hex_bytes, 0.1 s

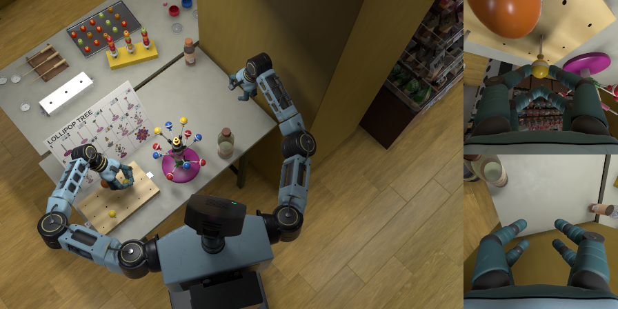R 74 1626 919, -25 96 11, -56 -24 79, 40, tips 18 -28 131, 19 28 131, -19 27 131, -19 -28 131. L -347 1780 599, 57 80 -18, 30 0 95, 19, tips 19 16 129, 19 -19 131, -19 -5 126, -19 5 126. Base. Camera 1897, 2 93 37, 100 -3 0

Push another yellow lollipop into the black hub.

800800800800800800A398008008008008008008008008008008008007318137297EE81E89DF6A800800800800800800800800800800800800800800800
